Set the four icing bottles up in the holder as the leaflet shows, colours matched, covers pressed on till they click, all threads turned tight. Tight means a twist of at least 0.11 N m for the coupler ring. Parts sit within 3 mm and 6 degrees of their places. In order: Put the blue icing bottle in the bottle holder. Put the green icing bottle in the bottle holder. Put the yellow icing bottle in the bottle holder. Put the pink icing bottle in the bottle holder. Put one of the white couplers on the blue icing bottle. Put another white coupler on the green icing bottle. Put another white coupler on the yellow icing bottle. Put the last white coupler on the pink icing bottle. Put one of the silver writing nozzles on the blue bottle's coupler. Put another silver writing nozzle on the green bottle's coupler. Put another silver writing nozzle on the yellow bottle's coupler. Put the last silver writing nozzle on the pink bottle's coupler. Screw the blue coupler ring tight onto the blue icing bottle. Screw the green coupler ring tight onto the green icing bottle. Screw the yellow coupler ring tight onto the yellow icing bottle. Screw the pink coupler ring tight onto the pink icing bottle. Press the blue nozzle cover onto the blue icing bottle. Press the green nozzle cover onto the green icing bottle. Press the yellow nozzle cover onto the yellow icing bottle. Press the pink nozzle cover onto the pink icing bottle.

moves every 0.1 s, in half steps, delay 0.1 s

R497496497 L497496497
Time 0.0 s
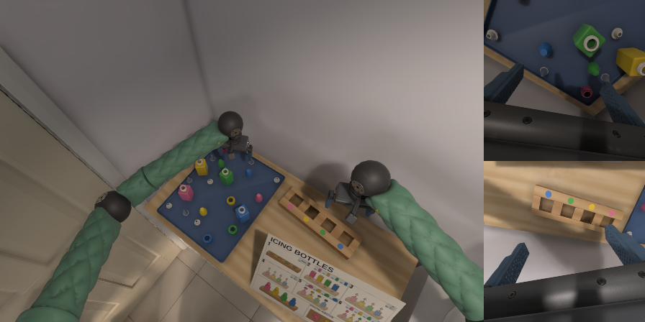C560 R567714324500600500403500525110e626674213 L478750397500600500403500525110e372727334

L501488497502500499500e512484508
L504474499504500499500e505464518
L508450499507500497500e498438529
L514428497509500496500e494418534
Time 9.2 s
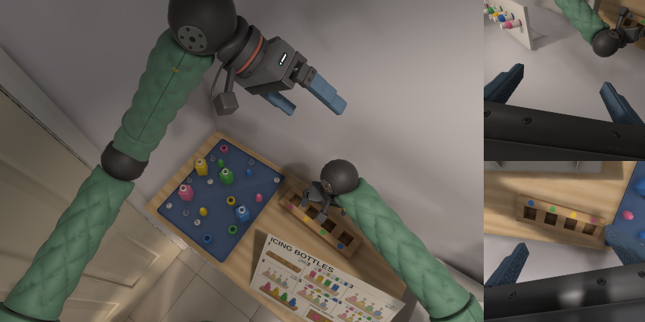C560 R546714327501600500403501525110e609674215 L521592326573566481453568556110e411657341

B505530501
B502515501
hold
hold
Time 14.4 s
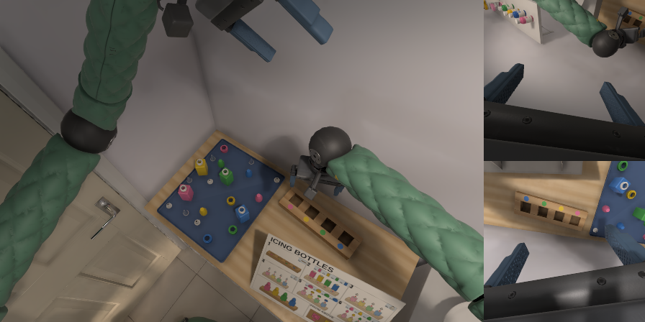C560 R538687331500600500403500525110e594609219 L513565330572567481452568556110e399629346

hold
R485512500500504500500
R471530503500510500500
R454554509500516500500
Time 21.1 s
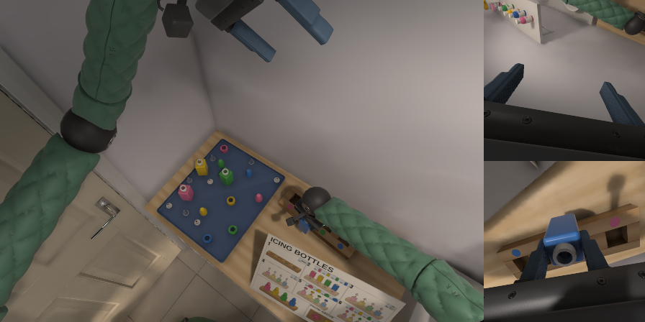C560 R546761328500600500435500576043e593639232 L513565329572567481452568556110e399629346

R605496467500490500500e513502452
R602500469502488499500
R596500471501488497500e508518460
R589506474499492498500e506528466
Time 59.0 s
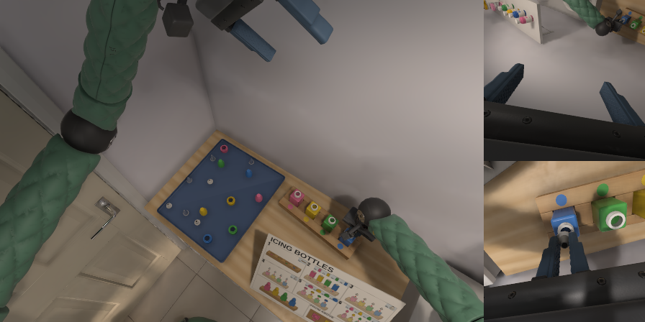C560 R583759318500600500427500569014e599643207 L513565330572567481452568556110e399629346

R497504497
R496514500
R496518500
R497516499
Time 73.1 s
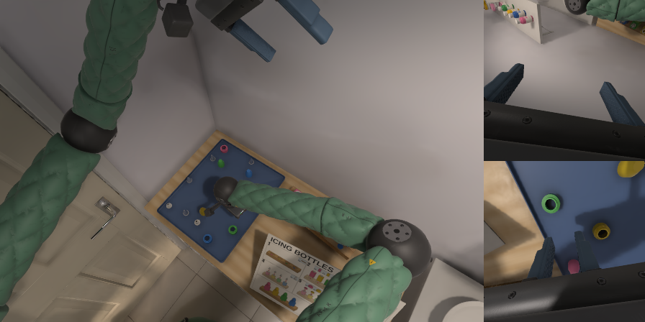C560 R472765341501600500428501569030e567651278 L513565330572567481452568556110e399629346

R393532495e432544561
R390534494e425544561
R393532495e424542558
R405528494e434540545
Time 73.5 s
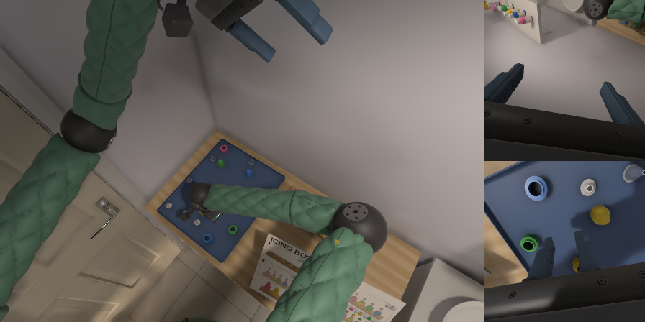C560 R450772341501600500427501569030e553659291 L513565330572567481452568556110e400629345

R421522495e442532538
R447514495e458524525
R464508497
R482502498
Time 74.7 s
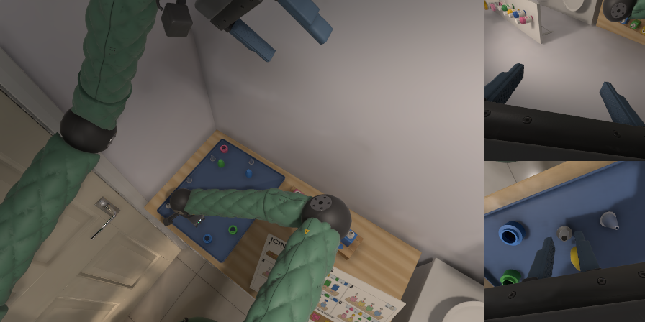C560 R434783340501600500427500569030e538668300 L513565330572567481452568556110e400629345

R497518499
R497508499
R497502497
hold
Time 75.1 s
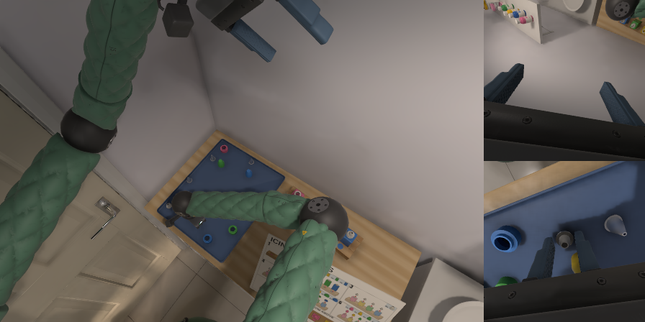C560 R434787340501600500427500569030e537672300 L514565330572567481452568556110e400629345

R497498499500500500470
hold
hold
hold
hold
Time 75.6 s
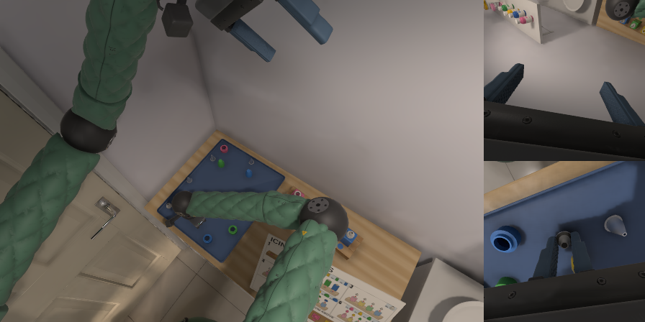C560 R434787340500600500427500569014e537672300 L513565330572567481452568556110e400629345

hold
R499486498
R501470497
R514448499
R539432500
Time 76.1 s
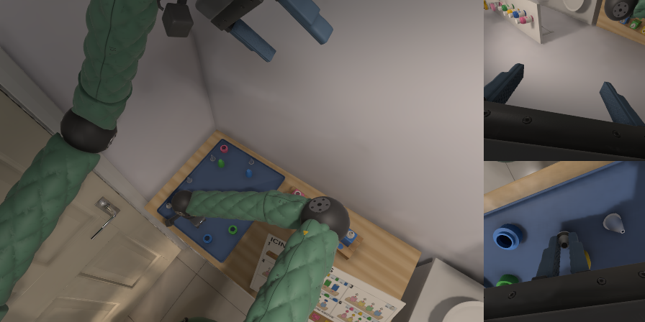C560 R435784340500600500427500569014e538670300 L513565330572567481452568556110e400629345

R567430502
R586448501e566456459
R602462503e567462452
R605476504e565476447
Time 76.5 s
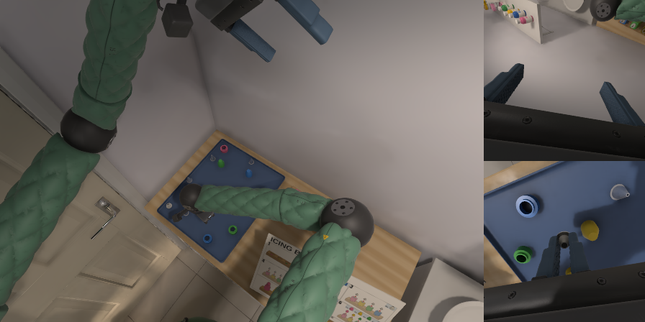C560 R447772341500600500428500569014e550660293 L513565329572567481452568556110e400629345

R607480505e564480443
R609482505e559482443
R608480503e557480441
R607482503500500500500e549484444
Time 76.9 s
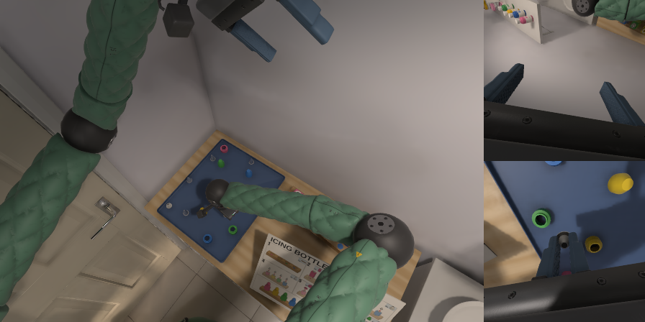C560 R470768342500600500427500569014e564654281 L514565330572567481452568556110e400629345

R605480504e548482442
R607480504e543486445
R607480503e539486446
R607482503
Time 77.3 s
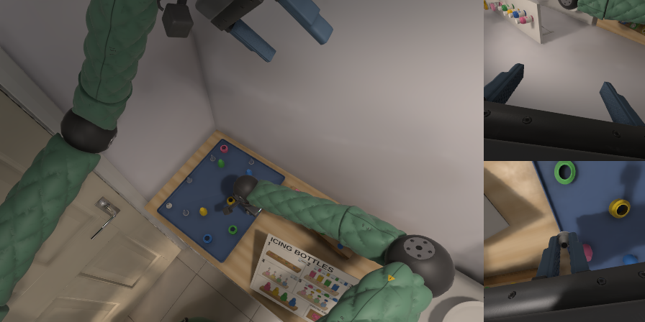C560 R493764343500600500427500569014e575649268 L513565330572567481452568556110e400629345

R605482504
R607482505
R607480503e523492459
R604480502e520494462
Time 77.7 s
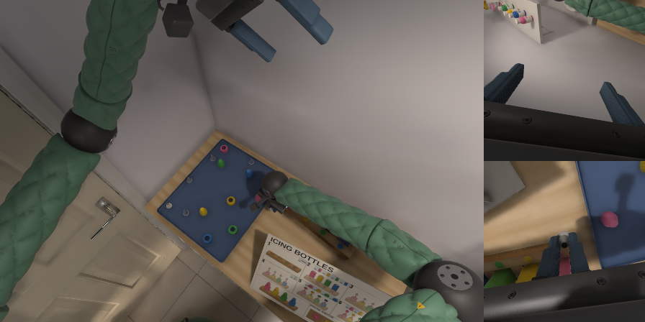C560 R519761344500600500427500569014e585645252 L513565330572567481452568556110e399629346

R605480504e517496466
R608482503e517498466
R598486503
R582494502
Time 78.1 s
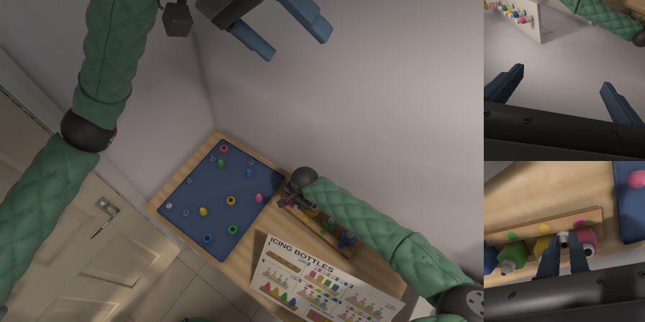C560 R538758345500600500427500569014e589643244 L513565330572567482452568556110e399629346

R562498504
R537508501
R514510499
hold
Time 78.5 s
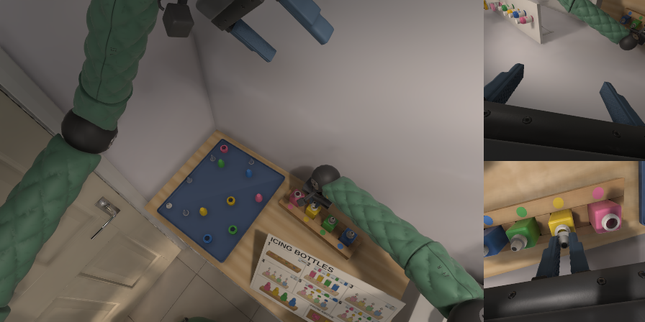C560 R552759346500600500427500569014e591644239 L514565329572567481452568556110e399629346

hold
hold
R499496498
R499502498e491502521
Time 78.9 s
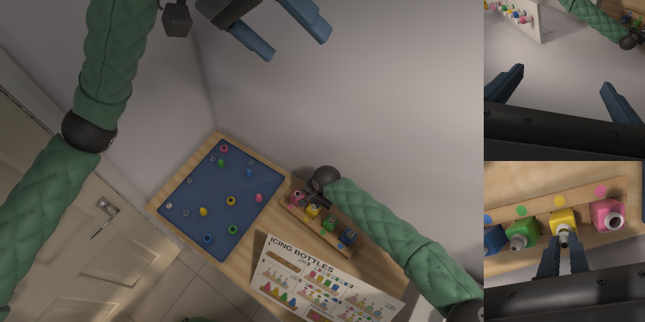C560 R553759346500600500427500569014e591644239 L513565330572567481452568556110e399629346

R499510498
R497514499
R497518499
R497512499
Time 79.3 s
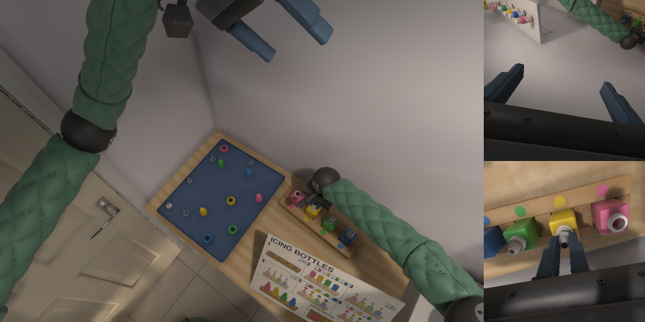C560 R553762346500600500427500569014e590644241 L513565330572567481452568556110e399629346

R499510498
R499506496
R497502497
hold
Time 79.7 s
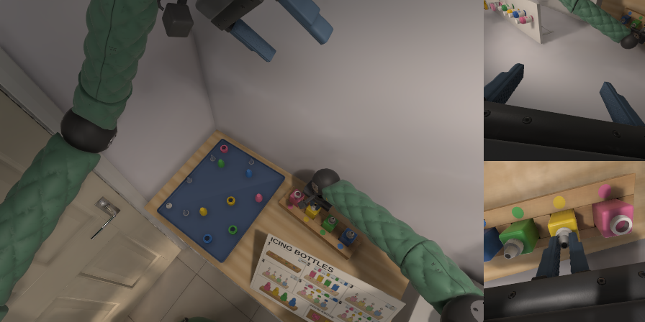C560 R553765346500600500427500569014e590646241 L514565330572567481452568556110e399629346

hold
hold
R497496499500500500512
hold
hold
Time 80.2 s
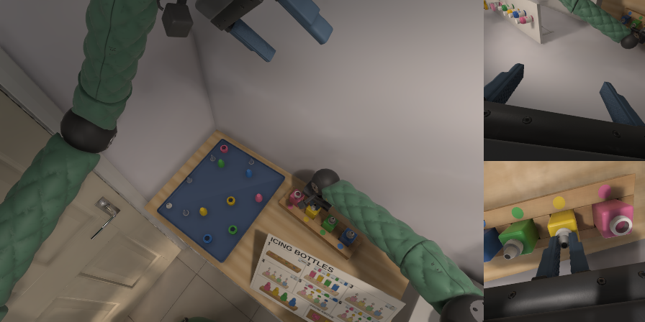C560 R553765346500600500427500569015e590646241 L513565330572567481452568556110e399629346

hold
R497486497
R497466497
R477456501
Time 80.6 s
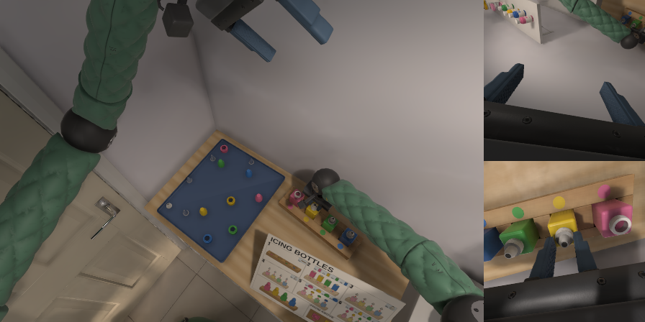C560 R553764346500600500427500569026e590646241 L514565330572567481452568556110e399629346

R441458502
R406472507e477498552
R390494509e470504567
R382510512500500500504
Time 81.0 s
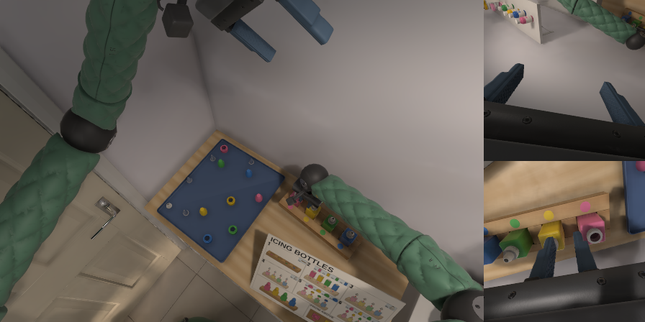C560 R540757347500600500427500569026e589643243 L513565329572567482452568556110e399629346

R383518509
R387510508
R384516505e454520576
R383514507
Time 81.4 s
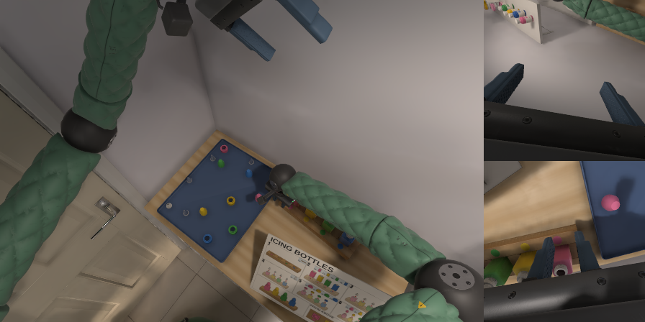C560 R517761349500600500428500569030e583645256 L513565330572567481452568556110e399629346

R381514508
R384516506
R383514509e441524575
R383514509
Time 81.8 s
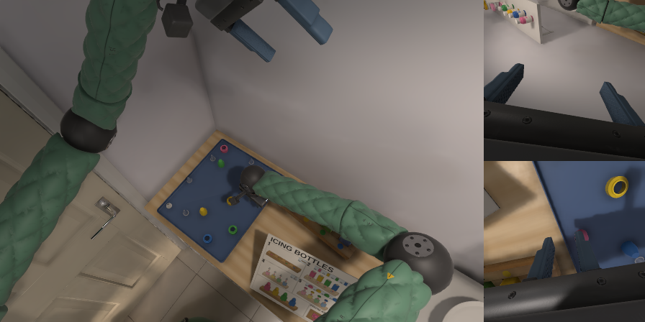C560 R493764351500600500427500569030e573649271 L513565330572567481452568556110e399629346

R385514508
R383516507
R385514508
R385514508e421528567
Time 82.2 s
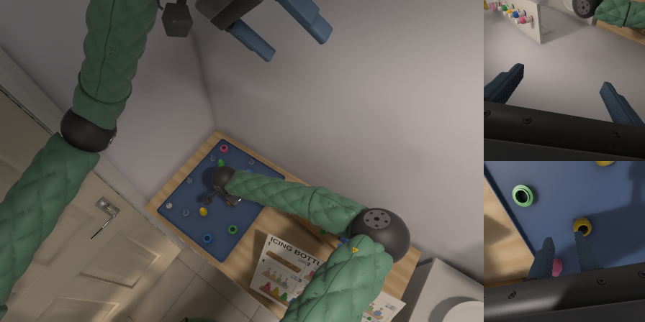C560 R469768354500600500428500569030e560653285 L513565330572567481452568556110e399629346

R383514509
R383514509
R383516507
R384514506
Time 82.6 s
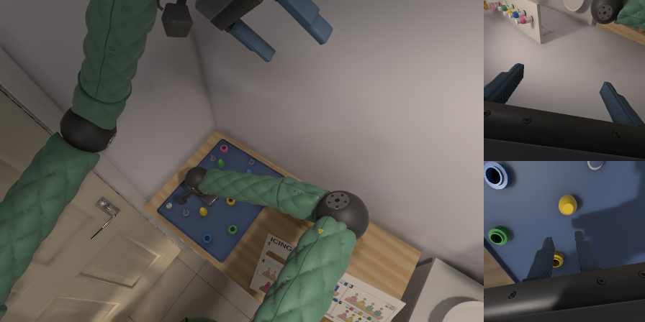C560 R445772356500600500427500569030e544658298 L513565330572567481452568556110e400629346

R383514509
R385516508
R387516508e403532542
R391514506
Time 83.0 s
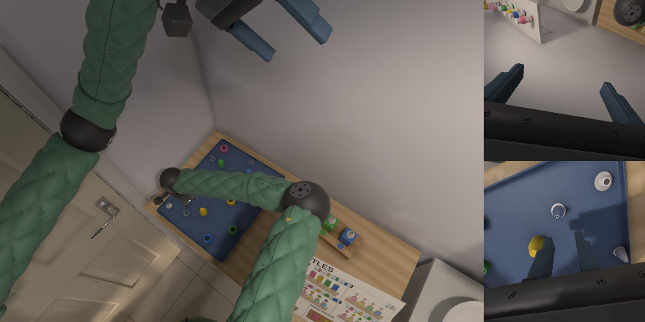C560 R422776358500600500428500569030e526665308 L513565330572567481452568556110e400628345

R403510506
R429508504
R452504504
R472500500
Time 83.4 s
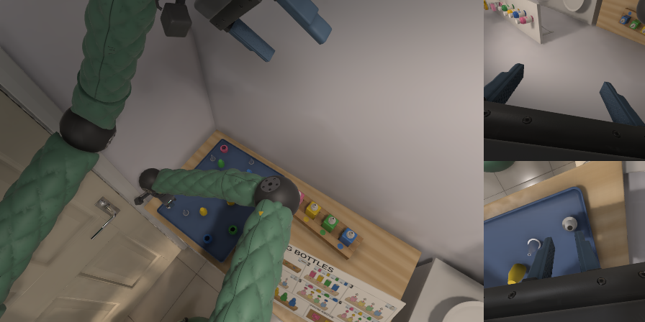C560 R404778359500600500427500569030e510669314 L513565330572567481452568556110e400628345

R489498498
hold
hold
hold
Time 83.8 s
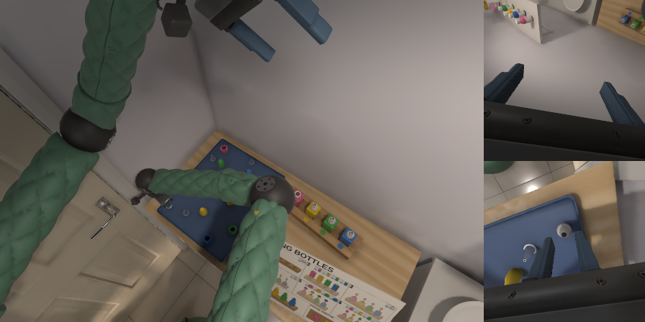C560 R402779360500600500427500569030e507670315 L513565330572567481452568556110e400628345

hold
R499508498
R499518498
R499530498
R497532499
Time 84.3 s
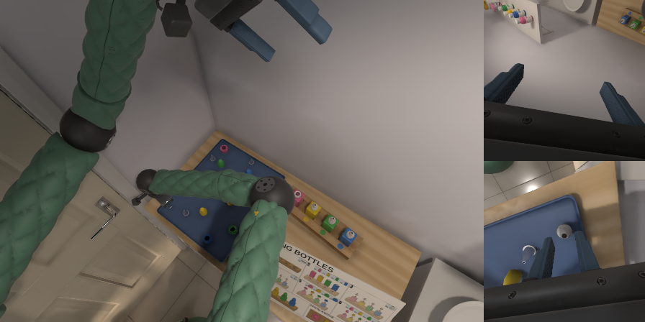C560 R402781360500600500427500569030e507671315 L513565330572567481452568556110e400628345

R497526499
R499516498
hold
hold
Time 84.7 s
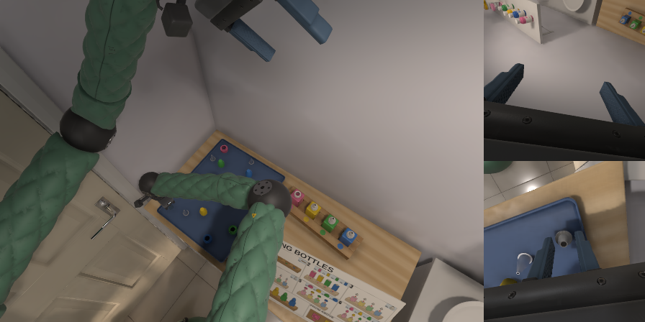C560 R402787360500600500427500569030e505674314 L513565330572567481452568556110e400628345

R497498497500500500470
hold
R499498498
hold
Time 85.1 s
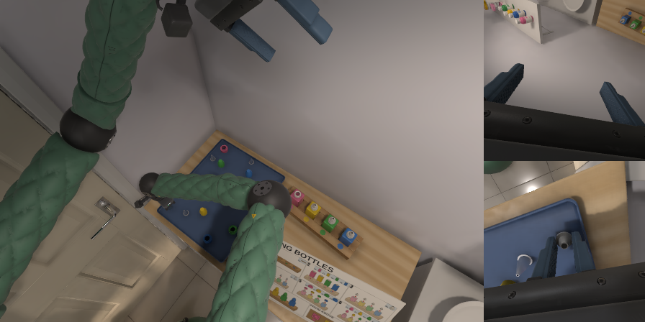C560 R402787360500600500427500569015e505675314 L513565330572567481452568556110e400628345

R499494498
R501478497
R512460497
R540446499
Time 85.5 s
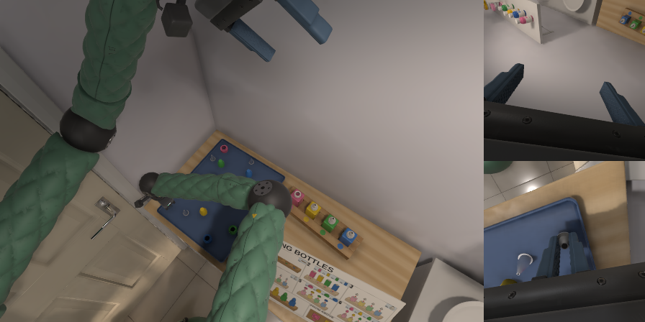C560 R402786360500600500427500569014e506674314 L513565330572567481452568556110e400628345

R570442498
R595452497
R606466497
R611478498e578474468
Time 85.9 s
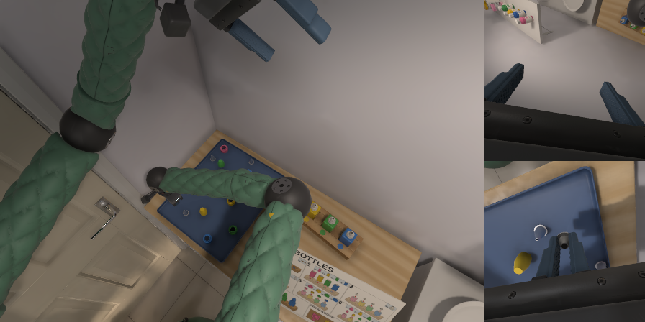C560 R415775360500600500427499569014e519666311 L513565330572567481452568556110e400628345

R611480499e576476464
R609478498
R609480498499500498500
R609480498
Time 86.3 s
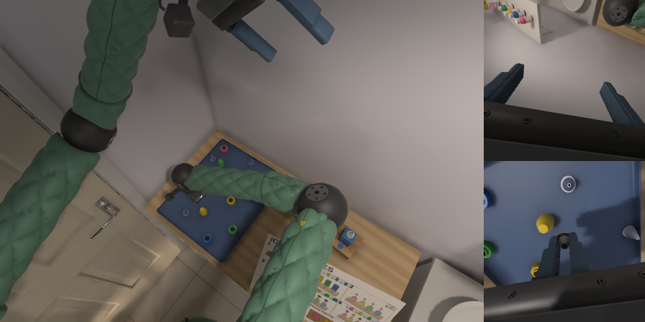C560 R439771360499600500427499569014e537660303 L514565330572567481452568556110e400628345

R611480498
R613480497
R611480499e560482451
R610480500e553484454
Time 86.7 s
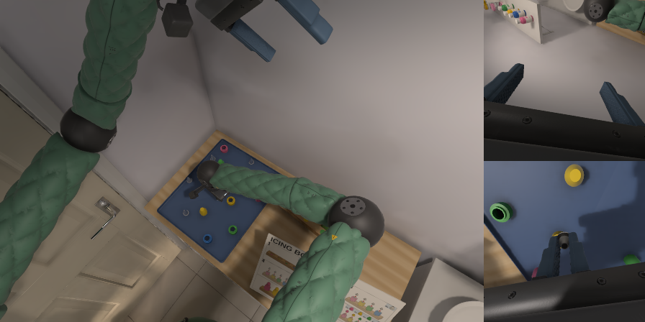C560 R462768360500600500427500569014e553655292 L513565330572567481452568556110e400629346

R610478500e550486453
R609480498e548492451
R607480499e544488453
R609480498
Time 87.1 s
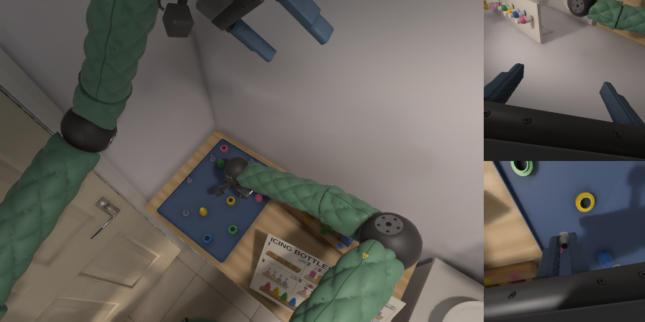C560 R485764360500600500427500569014e565650280 L514565330572567481452568556110e399629346

R611478498
R609480498
R607480499
R609480498e526496462
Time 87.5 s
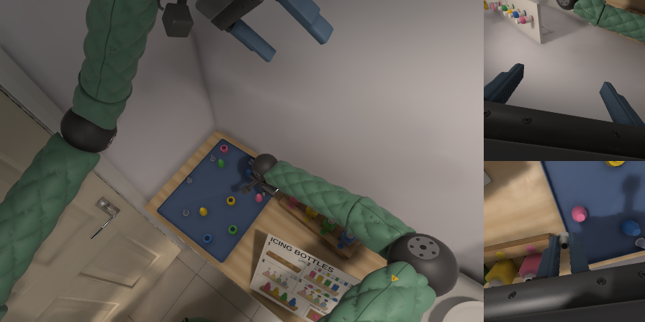C560 R509760360500600500427500569014e575647268 L514565330572567481452568556110e399629346

R607482499e523496465
R592488499e517502472
R577496498e509508484
R551502499
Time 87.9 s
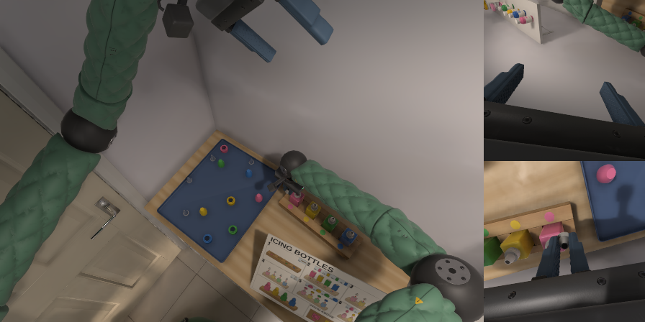C560 R531758360500600500427500569014e582645258 L514565330572567481452568556110e399629346

R527510498
R509510496
hold
hold
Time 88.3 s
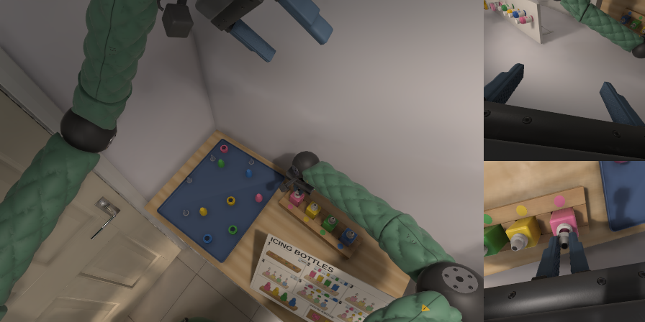C560 R539760360500600500427500569014e583645255 L513565330572567481452568556110e399629346

hold
hold
R497504499
R496512500
R496518500
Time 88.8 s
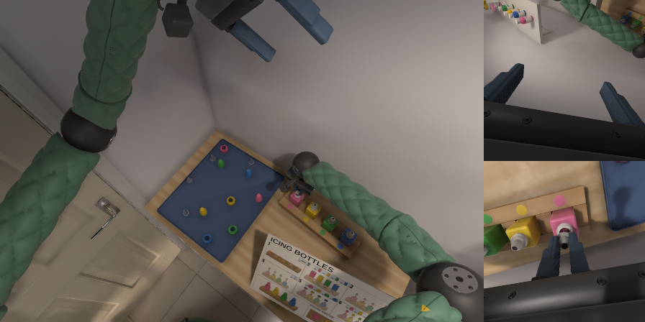C560 R539760360500600500427500569014e583646255 L513565329572567481452568556110e399629346

R497516499
R499514496
R497510497
hold
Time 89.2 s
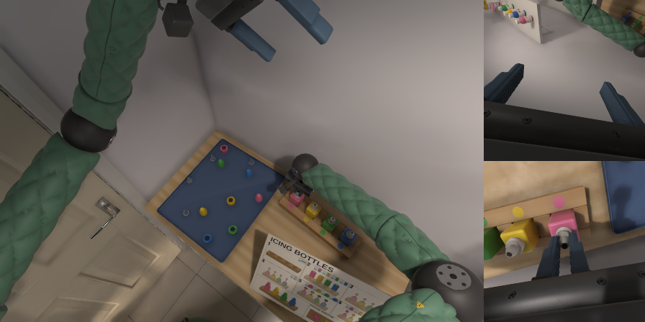C560 R539764360500600500427500569014e582648256 L513565330572567481452568556110e399629346

hold
hold
R497498499500500500512
hold
hold
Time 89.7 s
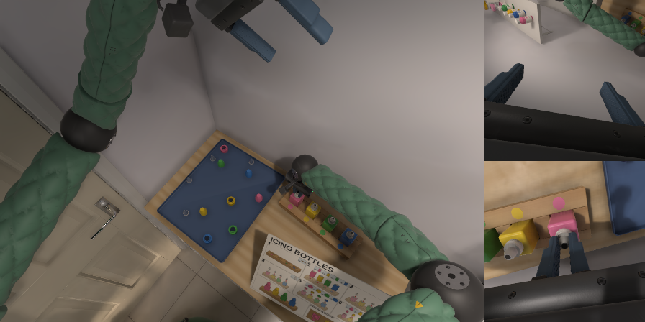C560 R538765360500600500427500569014e582648257 L513565330572567481452568556110e399629346

hold
R497492499
R499476496
R496458500
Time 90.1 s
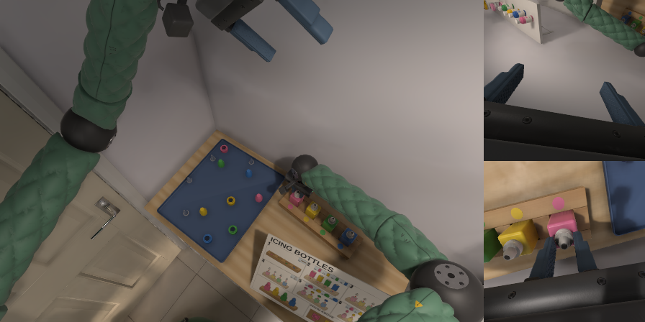C560 R538765360500600500427500569026e582648257 L513565330572567481452568556110e399629346

R484442513
R466442533500498500500
R448472555500496500500e457502571
R434512569499496498508
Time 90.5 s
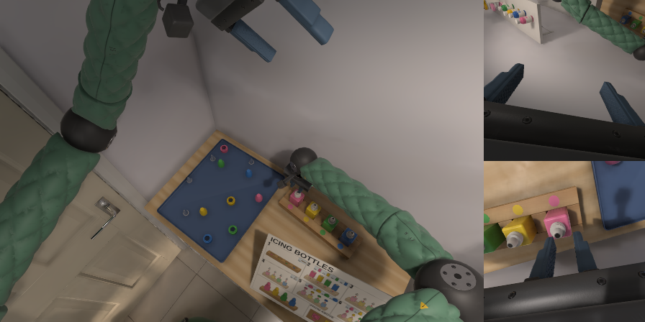C560 R536755363500600500427500568026e582645258 L514565329572567482452568556110e399629346

R428536575499496498500
R428538575500496500500
R428536575
R428534575502496499500
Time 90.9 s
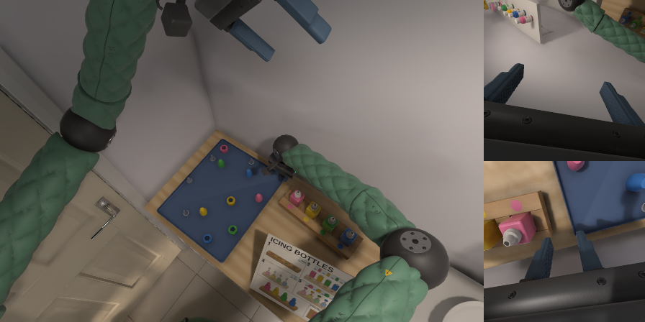C560 R522761379500600499425500566034e570649275 L513565330572567481452568556110e399629346

R431534572502496499500
R428534573502496499500e404548583
R430534573502496499500
R432532574502496499500
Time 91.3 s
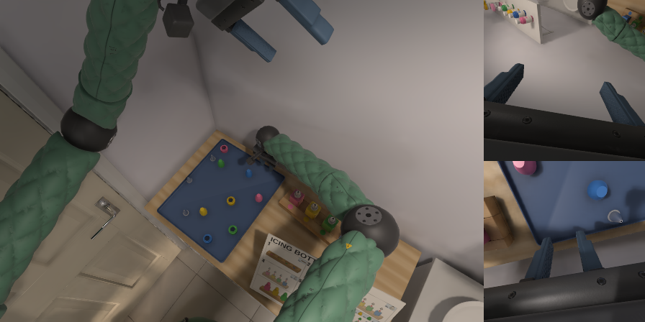C560 R508769394500600499424500564034e554656290 L514565329572567481452568556110e399628346

R439528565
R449524552502498499500
R464516535
R478506521502498499500
